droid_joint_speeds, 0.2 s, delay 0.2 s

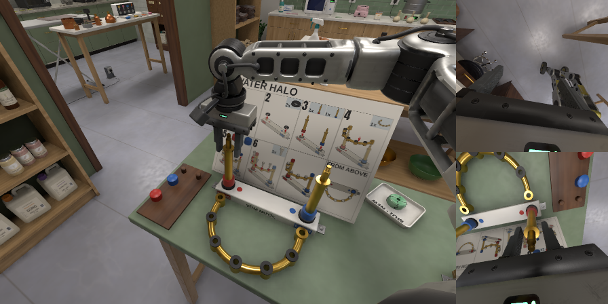R joints 95 41 -97 95 -86 86 102, 475 -185 1013, 0 0 -100, 76 65 0, 38. L joints 6 112 2 102 113 -94 12, 342 455 1150, 0 0 -100, 0 -100 0, 110. Torso joints 464. Base. Head -23 41. Camera 117 -33 1345, 69 -29 -66, -39 -92 0

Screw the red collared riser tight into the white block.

[0.04, 0.00, -0.04, -0.01, 0.03, -0.01, -2.06, 0.66, 0.00, 0.01, 0.01, 0.00, 0.01, 0.00, 0.00, 0.00, -0.003, 0.000, 0.000, 0.00, 0.00, 0.00]
